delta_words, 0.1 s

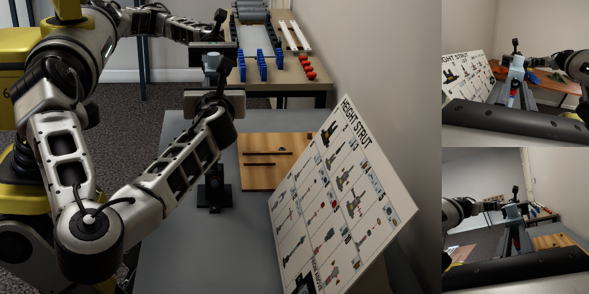R -15 378 995, -2 0 100, 100 0 2, 16. L -17 379 1091, 2 0 -100, -100 0 -2, 19. Base. Camera 669, 0 46 89, 100 0 0

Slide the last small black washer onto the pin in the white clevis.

R right 0 close 16 L right 1 down 1 near 4 close 19 B500500500
